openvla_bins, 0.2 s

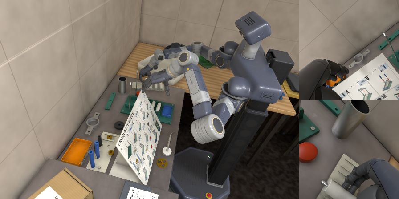R -30 -140 1579, 7 78 63, -100 5 6, 18, tips 15 29 124, 24 63 125, 6 63 125, -9 41 57, -21 41 52. L 33 -43 1010, -10 77 63, 97 22 -12, 96, tips 15 12 123, 21 -106 124, 4 -106 125, -13 -107 122, -28 -104 102. Base. Camera 1744, 10 -77 -63

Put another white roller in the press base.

132 124 104 128 130 132 9 128 128 128 128 128 128 128 128 128 127 129 128 128 129 127 128 128 128 128 128 128 255 128 128 128 128 128 128 128 128 128 128 128 128 128 128 128 128 128 128
